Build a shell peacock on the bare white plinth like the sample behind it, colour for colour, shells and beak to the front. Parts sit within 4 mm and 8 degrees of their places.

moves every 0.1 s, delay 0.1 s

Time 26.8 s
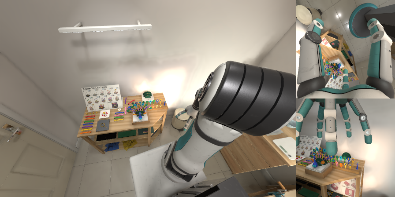C547 R578661347500600500406500466158t500410647i585472647m553573647r447573647l415472647e542531281

hold
Ri502499499l498499499
Ri510497495l490497495
Ri519494489l481494489
Ri518494489l482494489
Ri516495489l484495489
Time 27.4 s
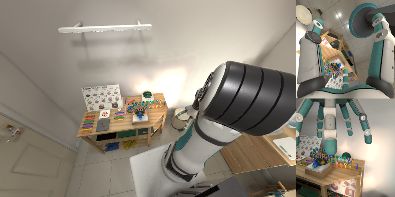C547 R578661347500600500406500466158t500410647i598468640m553573647r447573647l402468640e542531281

Ri512496491l488496491
hold
hold
hold
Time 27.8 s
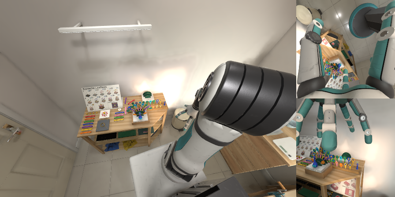C547 R578661347500600500406500466158t500410647i612463630m553573647r447573647l388463630e542531281

B503498500
B511492500
B522483500
B532474500
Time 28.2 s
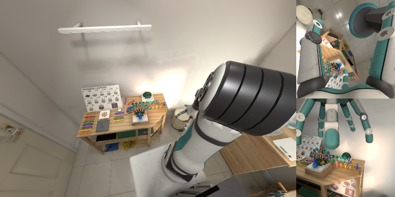C547 R579660348500600501406500466158t500410647i613463629m553573647r447573647l387463629e542530281

B540468500
B546464500
B550461500
B550461500
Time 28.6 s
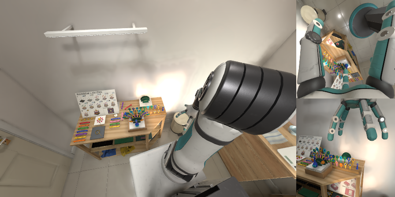C547 R578661348500600500406500466158t500410647i613463629m553573647r447573647l387463629e541531278

B548463500
B544466500
B537471500
B528478500
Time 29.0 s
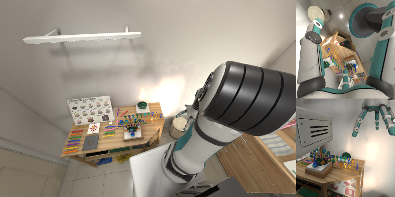C548 R578661347500600500406500466158t500410647i613463629m553573647r447573647l387463629e541531277

B518486499
hold
hold
hold
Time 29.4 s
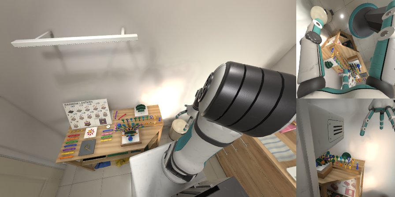C548 R578661346500600500406500466158t500410647i613463629m553573647r447573647l387463629e541531279

R492504507500503500500t500504500m498497500r502497500 B501499500
R484509518500506500500t500507500m496494500r504494500
R476514527500509500500t500509500m495492500r505492500
R470517531500512501500t500510500m494492500r506492500
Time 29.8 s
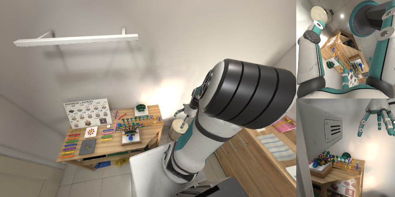C547 R574663352500600500404500472152t500416647i613463629m550568647r450568647l387463629e542531283

R466519531501515501500t500509500m494492500r506492500
R467519531501518501500t500507500m494492500r506492500
R468518530501518501500t500505500m494491500r506491500
R470517528501518501500t500505500m494491500r506491500
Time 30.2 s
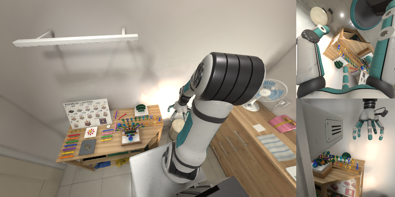C547 R560671365500600500400500495128t500427647i613463629m542558647r458558647l387463629e544533296

R472516527501518501500t500506500m493491500r507491500
R474515526501518501500t500507500m493491500r507491500
R475515525501518501500t500508500m497497500r503497500
R475514523501518501500t500508500m497497500r503497500
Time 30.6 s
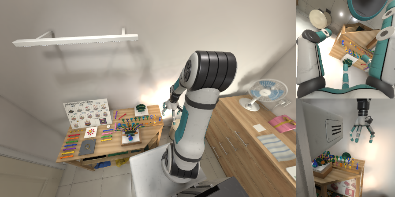C547 R547678376499600501402499521106t500434647i613463629m534547647r466547647l387463629e542537309

R476514522501518501500t500509500
R476514523501517501500t500499500i499500500m498496500r502496500
R476514523501517501500t500509499i497501502m493489498r507489498l503501502
R476514523501518501500t500502500i501500500m500499500r500499500l500500499
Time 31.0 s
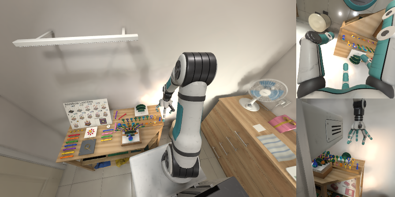C547 R537685386499600502411498545097t500441647i612463630m532544647r468544647l387463629e539542320

R476514522501518501500t500507499i501500500m498498499r502498499l501500500
R476514522501518501500t500499500i502499499m503505500r497505500l498499498
R476514523501518501500l499500500
R476514523501518501500
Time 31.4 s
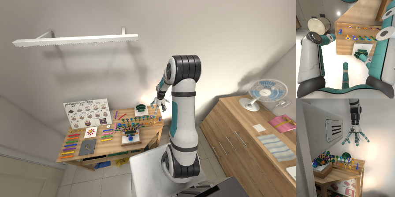C547 R526691396499600503426497568090t500446646i613463629m531543646r469543646l388463629e534549329

R475514524501517500500l500501500
R474515525501517500500i501500499l501500500
R473516526501518501500l500500499
R472517526501518501500l499499499
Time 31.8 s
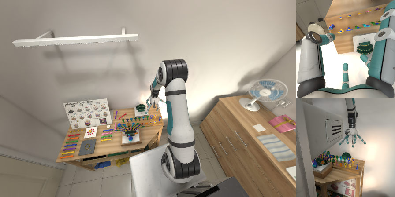C547 R515698407500600504446497584094t500445647i612463630m532545646r468544646l388464630e528557337

R470518528501517501500l499500500
R469519530501517501500
R468520531501516501500
R469520529501514501500
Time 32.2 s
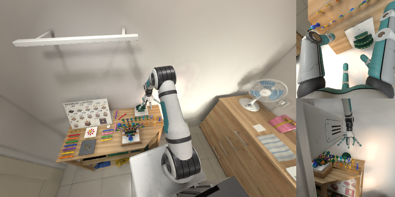C548 R501706419500600504470496595094t500445647i611464631m532545646r468545646l387463629e521569346

R475516524501511501500
R483512517501507501500
R492506508
R498501502
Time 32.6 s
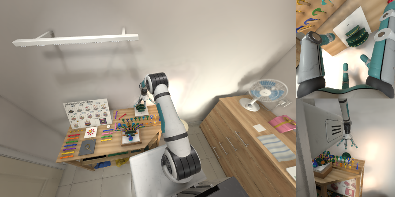C548 R491713428500600505483495599094t500445647i611464631m532545646r468545646l387464629e515582351

hold
R501499499500500500500
hold
hold
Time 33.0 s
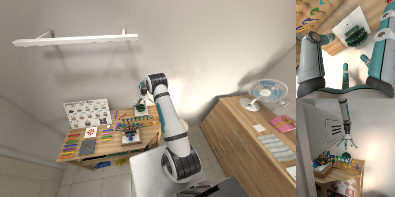C548 R491713428500600505484495599094t500445647i611464631m532545646r468545646l387464629e515583352

hold
hold
R502498499
hold
R502498499
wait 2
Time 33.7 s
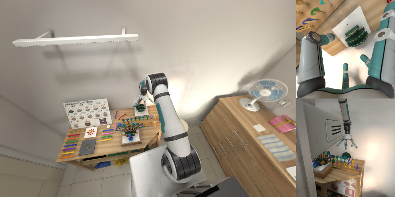C548 R491713428500600505483495598094t500445647i611464631m532545646r468545646l387464629e515583352

hold
R499507500502500501500
R495516501505500501500
R489523503508500501500
R484526505512500502500
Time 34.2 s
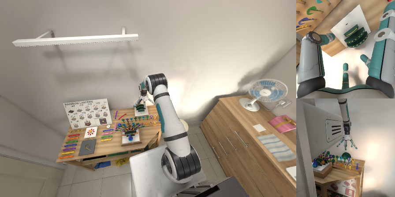C548 R489717429499600509484490598094t500445647i611464631m532545646r468545646l387464629e513586353

R482527507513500503500
R483527508513500502500
R487522508510500502500
R492517506507500501500
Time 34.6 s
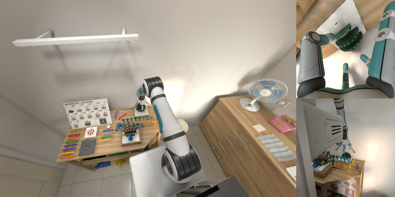C548 R483728432496597525484475595094t500445647i611464631m532545646r468545646l387464629e510591353

R497509503
hold
hold
hold
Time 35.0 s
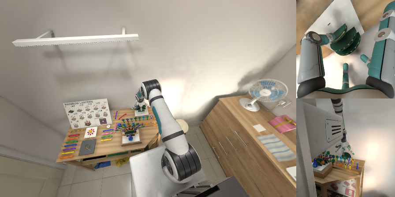C548 R480733434495595531484469594094t500445647i611464631m532545646r468545646l387464629e508595354

hold
R502499500
hold
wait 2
R501506499
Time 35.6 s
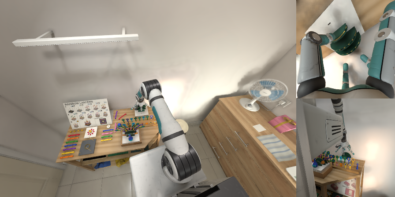C548 R480733434495595531484469594094t500445647i611464631m532545646r468545646l387464629e508595354

R501513499
R501518500500499501500
R501517500
R502517500
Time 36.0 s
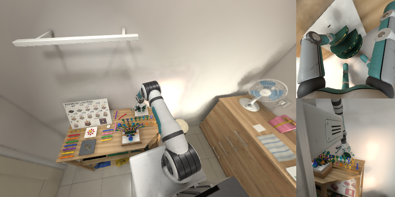C548 R480738434495595530484469594094t500445647i611464631m532545646r468545646l387464629e508599355

R501516499
R502511495
R502504491
R502499489
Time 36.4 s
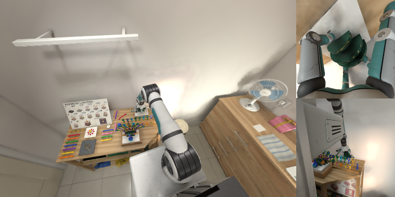C548 R481745434494595530484469594094t500445647i611464631m532545646r468545646l387464629e508604356

R503499488
R503499487m500496500r500496500
R503499486
R503500486m500494500r500494500
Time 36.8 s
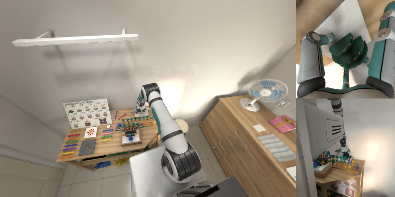C548 R481744430494595531484469594099t500445647i611464631m532549646r467549646l387464629e507602355

R503500486m500493500r500493500
R503499491m500493500r500492500
Rm501493500
Rm501493500r500493500
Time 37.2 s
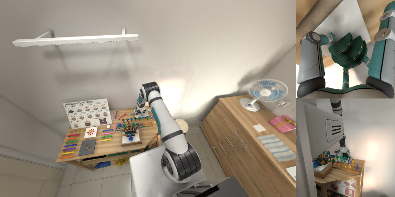C548 R482744426494595531484469594097t500445647i611464631m532547647r467547647l387464629e507600355

Rr500494500
Rm500495500
hold
hold
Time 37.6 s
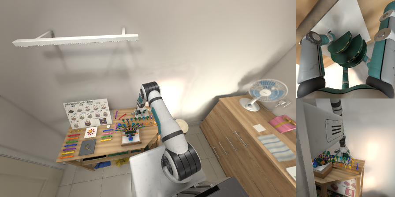C548 R482744426494595531484469594093t500445647i611464631m533543647r467543647l387464629e507600355

Rm500498499
Rr500498499
Rm500499499
Rm499500500r500499499
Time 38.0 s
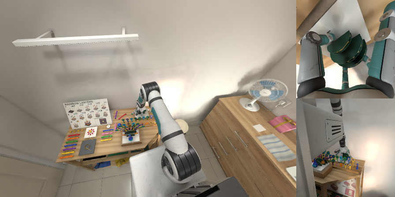C548 R482745426494595531484469594092t500445647i611464631m533542646r467542647l387464629e507600355

Rr500500499
Rm500501500r500501500
Rm500502500
R501492500r500502501
R501481501
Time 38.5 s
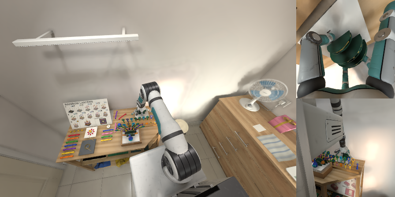C548 R482745426494595530484469594093t500445647i611464631m532543646r467543646l387464629e507599355

R500472501
R499468499500500501500t500501500m499500500r501500500
R496470495499499502500t500504500m497497500r503497500
R492474491497499504500t500508500m495494500r505494500
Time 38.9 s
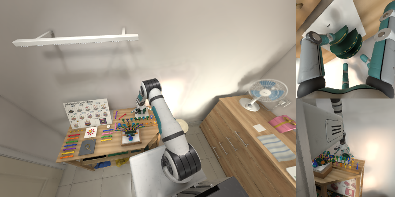C548 R482735426494595530484469594094t500445647i611464631m532544646r467544647l387464629e508592353

R489478487496499506500t500510500m494491500r506491500
R488480486496498507500t500511500m494491500r507491500
R488482485495497507500t500511500m493490500r507490500
R488484486495498508500t500511500m493491500r507490500
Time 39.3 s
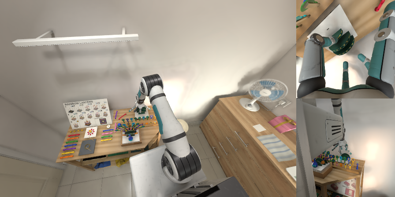C548 R477725421486596526484472595074t500456647i611464631m526536646r473536647l387464629e509583350

R488485486495498508500t500511500m493491500r507490500
R488486486495498508500t500511500m493491500r507491500
R488487486495498508500t500511500m493490500r507491500
R489488487495498508500t500511500m493490500r507490500
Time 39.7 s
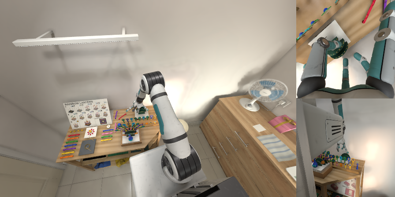C548 R471719415475595518484478596046t500470647i611464631m518526647r482525647l387464629e510578347

R489489488495497508500t500505498i501500499m498497498r503496498
R489490487495497508500t500501500i502500498m500499500r501498500
R489490487495498508500t500502500m499498500r502498500
R489491487495498508500t500504498i502499498m498497499r503496498
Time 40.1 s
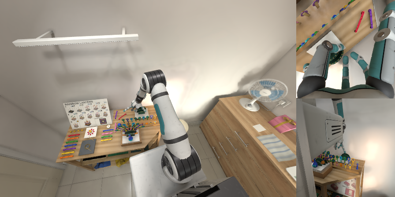C548 R466715409464593510482483597028t500478646i611464631m513518646r487518646l387464629e511575346

R490492487495498508500t500500501m500500501r501499500
R490492487495498508500t500501500m499499500r500499500
R489493487495498508500t500503498m498497498r502497498l501500500
R489493487496497508500t500500501m499500500r500500501l500499500
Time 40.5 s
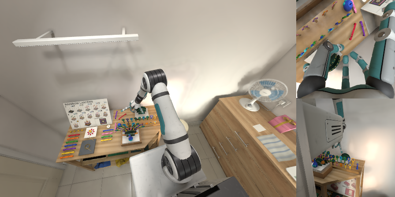C548 R460711404454589502482488598025t500480646i611464631m513517647r489516646l387464629e512574346

R489494486496497508500t500501500m499500500r500499500l500500499
R488494486495498508500t500506498i499500500m497495498r503496498l503501502
R488495486495498508500t500499500m501501500r500501500l500500501
R488495486495498507500i503499497m501500501r499502501l498499499
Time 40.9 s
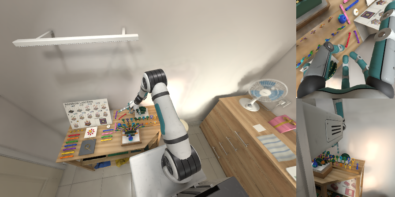C548 R455709398444583495479492598019t500483645i611464631m511515646r490514646l389464630e512574346

R488496485495497507500t500496502i504499496m501502502
R487496484495498508500t500499501i504499496m500500501r499501501
R487497484495498508500i504499496
R487498484495498508500i504499496
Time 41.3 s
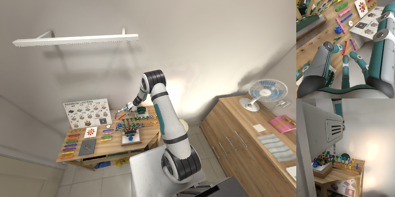C548 R449707392436576487477497597023t500481646i609464633m511516647r489516646l387463629e511575346

R486499483496498508500i504499496
R485500481496498508500
R484501480495498508500
R484503480495498507500
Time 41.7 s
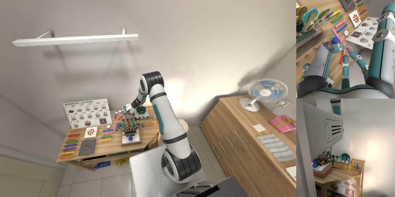C548 R442707384429567480474501597022t500481647i609465633m511515646r489516647l387463629e508578347

R486506480496498506500
R489508481497498505500
R494507487498499504500
R498502495
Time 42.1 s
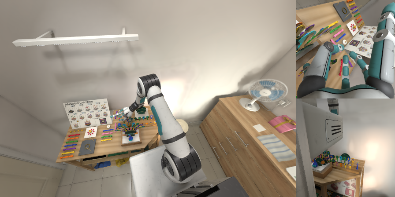C548 R436710376424560474471505596022t500481647i609465633m511515646r489516647l387463629e505583348

hold
hold
hold
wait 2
R501508498
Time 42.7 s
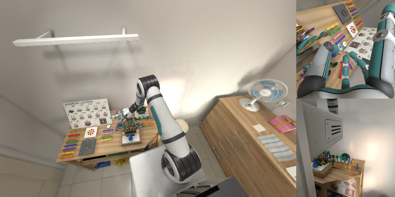C548 R435710375423558473471505596022t500481647i609465633m511515646r489516647l387463629e504584348

R501517497499499500500
R501521497
R501519498
R500518497
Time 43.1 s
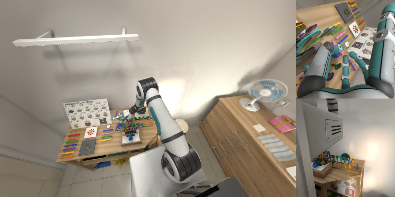C548 R435717374423558472470506595022t500481647i609465633m511515646r489516647l387463629e503589350

R499517496
R500517496
R500516496
R501511494
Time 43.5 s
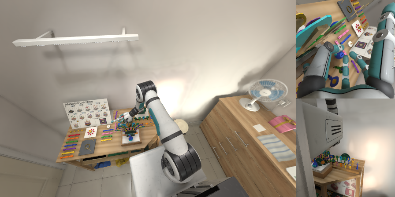C548 R434726372423558472470506595022t500481647i609465633m511515646r489516647l387463629e501597352

R502505492
R503500491
R504499489l500500499
R505499488
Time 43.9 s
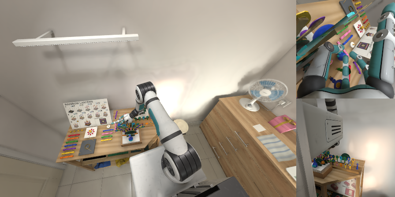C548 R434728370423558472470505595022t500481646i609465633m511515646r489516647l387465630e501597351

R505499487l499498499
R505499487l501498501
R505499488
R505499488l499496498
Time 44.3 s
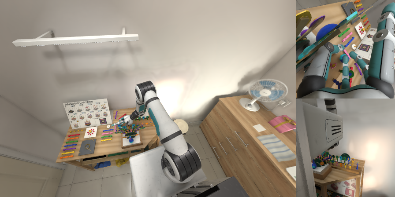C548 R436728365423558472469505595022t500481646i609465633m511515646r489516647l389466631e501596351

R505499489l499496498
R504499492
Rl497495496
R502499497
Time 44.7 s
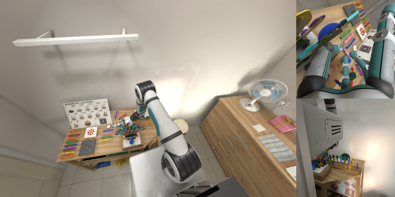C548 R437727363423558472469505595022t500481646i609465633m511515646r489516647l389465631e501595351

Rl497494495
Rl497494495
Rl496494495
Rl496495495
hold
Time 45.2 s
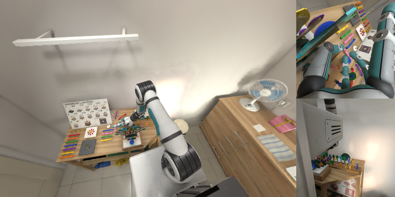C548 R437727362423558472469505595022t500481646i609465633m511515646r489516647l388463629e501595351

hold
R503499496
R505499495
R506499494l498496497
R505499494
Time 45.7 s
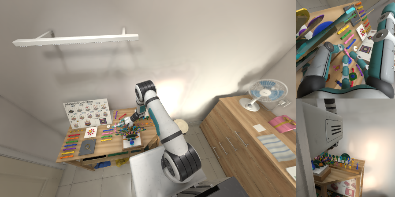C548 R438727362423558472469505595022t500481646i609465633m511515646r489516647l387463629e501594350

Rl498497498
R503499497
hold
Rl497497496
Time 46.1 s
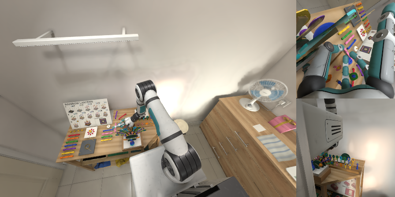C548 R439727361423558472469505595022t500481646i609465633m511515646r489516647l387463629e501594351

R502498499
R501492501
R500484504l497497496
R500474507
R500467509l499500499
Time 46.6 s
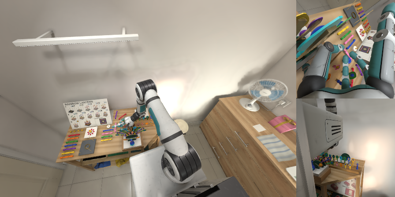C548 R438725362423558472470505595022t500481646i609465633m511515646r489516647l387461628e502592350

R503459507l499502500
R507454503
R512451503l500501500
R517450504l501501501
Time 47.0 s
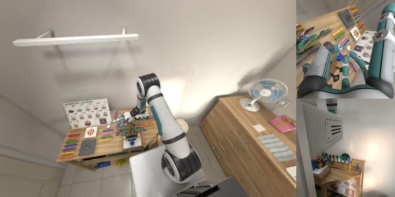C548 R439708364423558473470506595022t500481646i609465633m511515646r489516647l386463628e505578346

R522450506
R526453507500499499500
R532458508502500494500
R537463510503501489500
